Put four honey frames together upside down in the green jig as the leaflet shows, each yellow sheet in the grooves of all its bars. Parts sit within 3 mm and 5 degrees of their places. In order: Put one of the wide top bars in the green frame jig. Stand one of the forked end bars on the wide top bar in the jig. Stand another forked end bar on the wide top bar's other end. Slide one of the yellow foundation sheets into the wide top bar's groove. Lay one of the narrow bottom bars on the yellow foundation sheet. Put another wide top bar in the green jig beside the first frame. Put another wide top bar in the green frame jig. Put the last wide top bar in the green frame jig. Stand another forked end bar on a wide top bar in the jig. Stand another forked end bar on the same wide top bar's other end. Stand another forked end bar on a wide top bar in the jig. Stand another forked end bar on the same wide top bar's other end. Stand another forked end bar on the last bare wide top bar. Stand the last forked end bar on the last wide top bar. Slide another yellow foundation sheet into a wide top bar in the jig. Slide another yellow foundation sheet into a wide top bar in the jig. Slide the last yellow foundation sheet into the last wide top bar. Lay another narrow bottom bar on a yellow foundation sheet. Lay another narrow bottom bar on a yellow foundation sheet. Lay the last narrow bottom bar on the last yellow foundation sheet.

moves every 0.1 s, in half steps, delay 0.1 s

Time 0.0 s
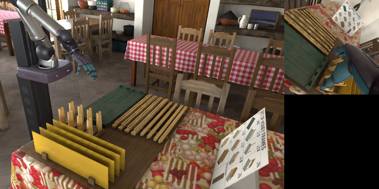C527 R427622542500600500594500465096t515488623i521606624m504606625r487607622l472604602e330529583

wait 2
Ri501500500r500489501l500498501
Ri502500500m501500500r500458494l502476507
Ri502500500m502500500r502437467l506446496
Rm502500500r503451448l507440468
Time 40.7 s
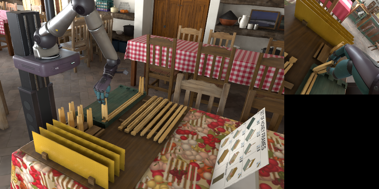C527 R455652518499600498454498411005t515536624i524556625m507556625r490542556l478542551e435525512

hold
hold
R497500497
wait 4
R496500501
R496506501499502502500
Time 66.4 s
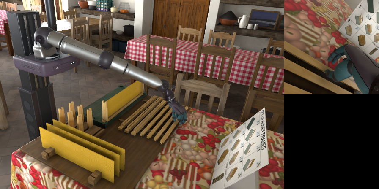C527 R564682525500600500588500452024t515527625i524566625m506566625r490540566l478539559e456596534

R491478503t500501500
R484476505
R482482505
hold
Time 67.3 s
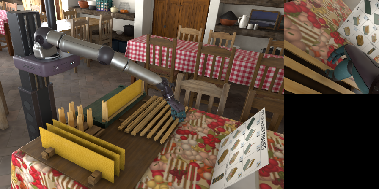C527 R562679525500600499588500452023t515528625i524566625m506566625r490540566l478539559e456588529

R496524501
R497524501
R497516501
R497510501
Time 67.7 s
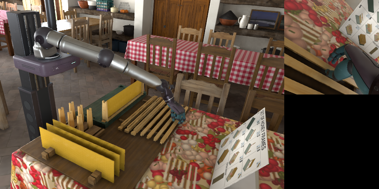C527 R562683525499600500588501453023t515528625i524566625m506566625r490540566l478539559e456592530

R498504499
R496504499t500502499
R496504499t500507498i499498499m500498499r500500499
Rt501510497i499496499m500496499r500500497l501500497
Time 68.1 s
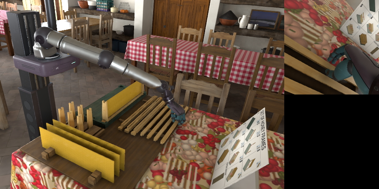C527 R562684526500600500588501453022t515529624i524566625m506566625r490540566l478539559e456594532

R496500499t501512497i499494499m500495499
Rt501511497i500494499m500495499r500500497
Rt501509498i500495499r500500497l500500498
Rt501512496i499494498m500495497l500500498
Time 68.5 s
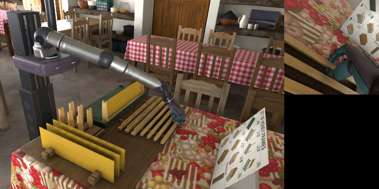C527 R562685526500600500588500453015t515534623i524564625m506564625r490540562l479539556e456595532

Rr500500497l500501498
Rt501514496i499493498m500493498l501501498
R496496501r500501497l500501498
R496488499l500501498
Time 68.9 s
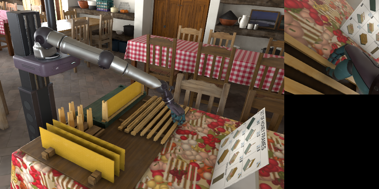C527 R562685526500600500588500453014t515534623i523563625m506563624r490540559l479540553e456595532

R496476499
R496462499r499501499l500501499
R496452499
R496448499
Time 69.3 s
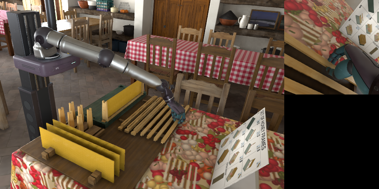C527 R562682525500600500588500453014t515534624i523563625m506563625r490541557l478542552e456592530

R496450501r500502499l500500499
R494462498
R496476501
R496488499
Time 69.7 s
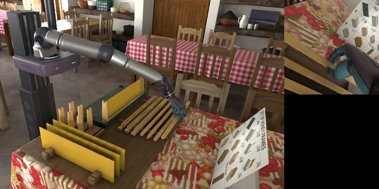C527 R562675526500600500588500453014t515534624i523563625m506563625r490543556l478542551e456584526

hold
hold
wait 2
B496500500
B485500500
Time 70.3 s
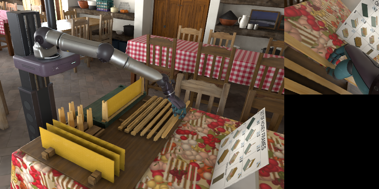C527 R562674525500600500588500453014t515534624i523563625m506563625r490543556l478542551e456583526

B469500500
B454500500
B444500500
B441500499
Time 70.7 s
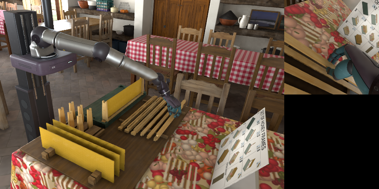C527 R550674532499600500588501453014t515534624i523563625m506563625r490543556l478542551e442582533

B444500499
B454500500
B468500500
B484500500
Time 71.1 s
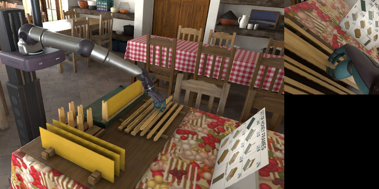C527 R532673541500600500588500453014t515534624i523563625m506563625r490543556l478542551e427583542

hold
R501500498
hold
hold
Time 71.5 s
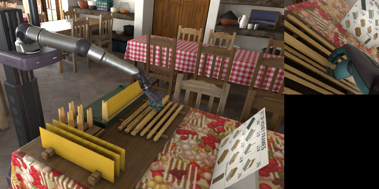C527 R529674543499600500588501453014t515534624i523563625m506563625r490543556l478542551e424584544

hold
hold
hold
R485484508
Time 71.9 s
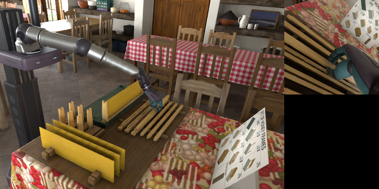C527 R529674543500600500588500453014t515534624i523563625m506563625r490543556l478542551e424583544

R470470515
R450448526498500499500
R430432534t501513496m499492496
R417420542498500499500
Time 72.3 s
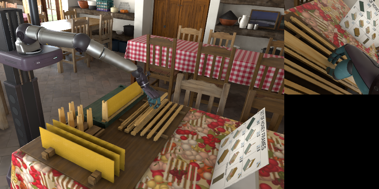C527 R523668547500600500588500453014t515534624i523563625m506563625r490543556l478542551e423570539

R409414546497500501500
R405412547497500501500
R404410549497500501500
R402414548
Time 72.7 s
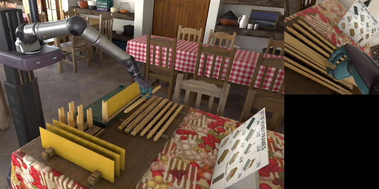C527 R509654555501600498588499453014t515534624i523563625m506563624r490543556l478542551e418549537

R400418550497500501500m500494497
R395430550497500501500
R391444551
R397472546497500501500
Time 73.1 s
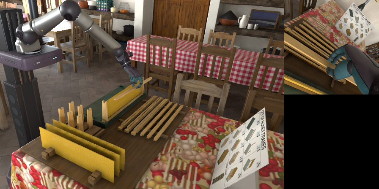C527 R493642562501600497588498453014t515534624i523563625m506563624r490543556l478542551e411532538

R407500539
R436522528
R464532514
R484526505
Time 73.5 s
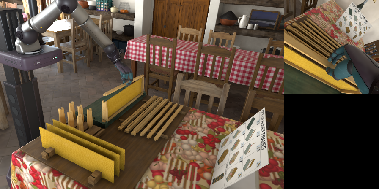C527 R481643567500600496588498453014t515534624i523563625m506563624r490543556l478542551e409528540

hold
hold
hold
hold
hold
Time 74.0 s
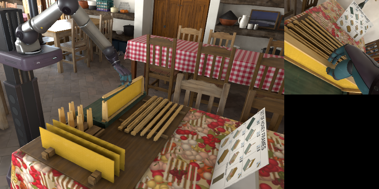C527 R480646568500600496588498453014t515534624i523563625m506563624r490543556l478542551e410529540

R501498498
hold
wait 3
R498498499503498499500
R498498499505498497500
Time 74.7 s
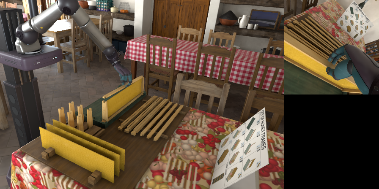C527 R481646568500600496588498453014t515534624i523563625m506563624r490543556l478542551e410529540

hold
hold
hold
Rt501514495m500494498
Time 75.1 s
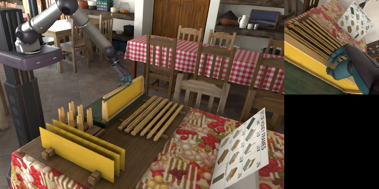C527 R481646568501600498588498453014t515534624i523563625m506563624r490543556l478542551e410529539

R496500499501500498500
R496502499
R496506499
R497508501
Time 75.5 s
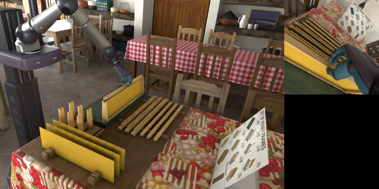C527 R481646568502600498588498453014t515534624i523563625m506563624r490543556l478542551e410530539

R499508504
R500508506
R500504506
hold
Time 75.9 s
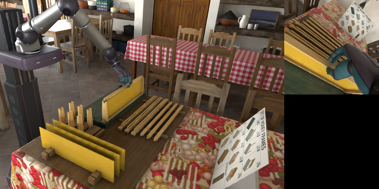C527 R481648568502600499588498453014t515534624i523563625m506563624r490543556l478542551e411531539

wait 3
R497498497498500499500
R496498494496500499500
R497500497
R499500502
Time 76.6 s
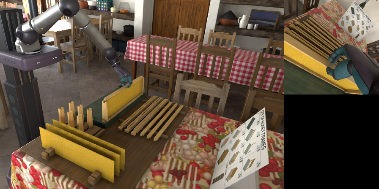C527 R481648569502600498588497453014t515534624i523563625m506563624r490543556l478542551e411531540

hold
hold
hold
hold
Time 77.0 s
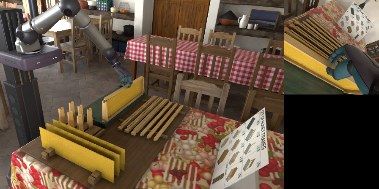C527 R481648569502600497588497453014t515534624i523563625m506563624r490543556l478542551e411531540

hold
R497500501
R497504501503502499500
R496506501
R496506499505500497500
R495504496
R494504494503500499500
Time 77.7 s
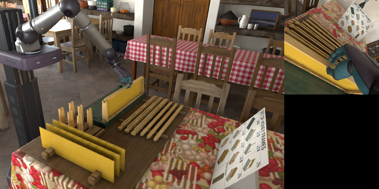C527 R481649569503600498588497453014t515534624i523563625m506563624r490543556l478542551e412532540

R496506494
R495506496
hold
hold
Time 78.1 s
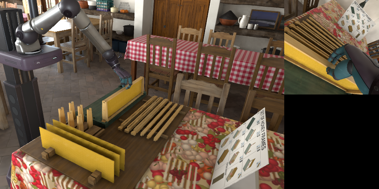C527 R481650568503600499588497453014t515534624i523563625m506563624r490543556l478542551e412533539

hold
Rt500510497i499495499m500495499
R498496499t500503499i500498500m500498500
R498494499t500499500i500501500m500501500
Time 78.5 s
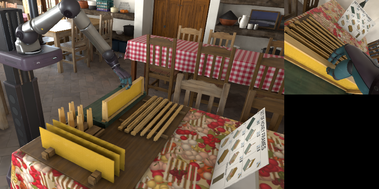C527 R481651568503600499588497453015t515534624i523564625m506564625r490543556l478542551e412533539

R498490499t500497500i500503499m500503499
R498474499t500497500i500504500m500504500
R502458494t500501500i500500499m500500499e483476493
R524444478t500495500i500501500m500501500r500499504l500499503e479476487
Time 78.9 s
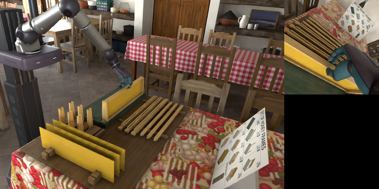C527 R481649568503600499588497453021t515531624i523567625m506567625r490543556l478542551e411532539

R552444462t500495500i500502500m500502500e485486482
R586464454501500503500t500494501m500502501r500498507l501498506e504516487
R609492455m500502501e524548491
R615526455i500501501r500501503l500500503
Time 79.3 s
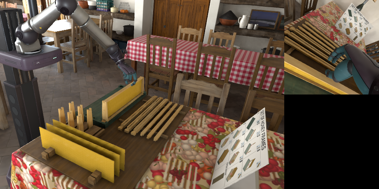C527 R490641563502600499588498453028t515526624i523568625m506568625r490541562l478540556e409529537

R613550455r500500502l500500502
R604570452500500500500
R593584452
R585596452500500500500r500499501l501500501
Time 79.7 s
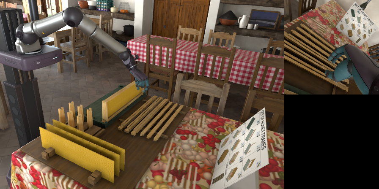C527 R509649556501600500588499453029t515525625i524569626m506569625r490541565l478539558e416543537

R579602452500502500500
R572604454500502500500r500500501
R564602460
R543588470
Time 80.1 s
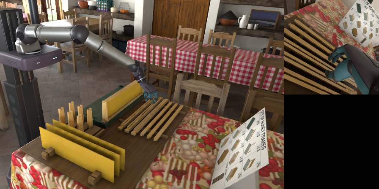C527 R523668547499600500588501452029t515525625i524569626m506569625r490540566l479539559e423571540

R523572482
R507544492
hold
R498506499
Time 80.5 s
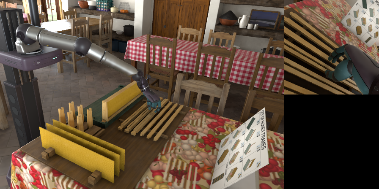C527 R526677545500600500588500452029t515525625i524569626m506569625r490540566l479539559e424581543

R498500499500500500500
hold
hold
R496498501
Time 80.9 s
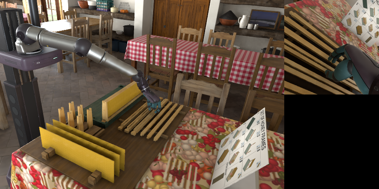C527 R527677545500600500588500452029t515525625i524569626m506569625r490540566l479539559e424583544

R496502501
R496512499
R496522499
R496526499
R496520501
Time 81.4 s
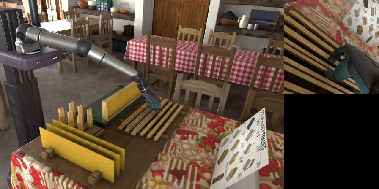C527 R526679545500600500588500452029t515525625i524569626m506569625r490540566l479539559e424584544

hold
R496506501
R496506501
R496506501t500502500i500498500m500498500
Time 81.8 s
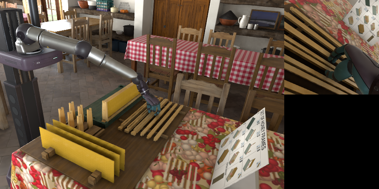C527 R526682545500600500588500452030t515524625i524569626m506569625r490540566l479539559e423587545

R497506501
R498502499m500499500
hold
Rt500501499
